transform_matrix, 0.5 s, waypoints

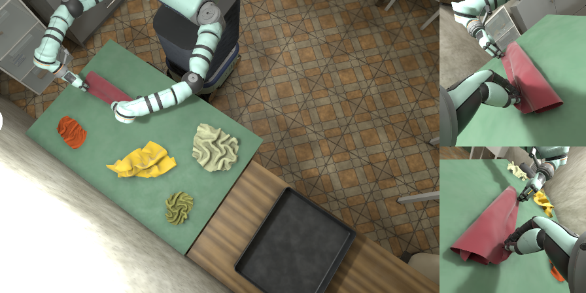R 707 -107 27, -13 3 -99, 18 98 0, 0, tips 13 36 105, 18 43 105, 3 40 105. L 697 109 27, -14 -3 -99, -17 99 -1, 0, tips 13 -37 104, 18 -47 105, 3 -41 106. Base. Camera 837 747 1245, -20 -15 -97, -57 82 -1
right matrix: -0.975 0.176 -0.133 0.707 0.174 0.984 0.028 -0.107 0.136 0.004 -0.991 0.027; gripper: 0.000; thumb: 0.013 0.036 0.105; index: 0.018 0.043 0.105; middle: 0.003 0.040 0.105
left matrix: -0.977 -0.166 -0.135 0.697 -0.163 0.986 -0.029 0.109 0.138 -0.006 -0.990 0.027; gripper: 0.000; thumb: 0.013 -0.037 0.104; index: 0.018 -0.047 0.105; middle: 0.003 -0.041 0.106
base: 0.000 0.000 0.000

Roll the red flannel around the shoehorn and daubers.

right matrix: -0.975 0.177 -0.135 0.682 0.175 0.984 0.029 -0.107 0.138 0.004 -0.990 0.026; gripper: 0.001; thumb: 0.017 0.070 0.084; index: 0.015 0.020 0.093; middle: 0.005 0.028 0.098
left matrix: -0.977 -0.166 -0.137 0.672 -0.164 0.986 -0.028 0.110 0.140 -0.005 -0.990 0.026; thumb: 0.018 -0.070 0.084; index: 0.016 -0.026 0.094; middle: 0.005 -0.027 0.097
base: 0.024 0.000 -0.001
